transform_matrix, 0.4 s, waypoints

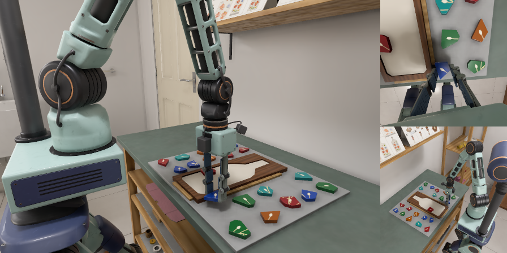R 334 -123 65, 0 -1 -100, 17 -98 1, 38. Base. Camera -7 -606 419, 46 84 -27, 87 -49 -3
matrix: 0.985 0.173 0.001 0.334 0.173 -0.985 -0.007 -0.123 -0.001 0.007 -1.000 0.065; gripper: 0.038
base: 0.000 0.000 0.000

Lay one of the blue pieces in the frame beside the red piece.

matrix: 0.999 0.054 -0.004 0.362 0.054 -0.999 0.001 -0.001 -0.004 -0.001 -1.000 0.071; gripper: 0.032
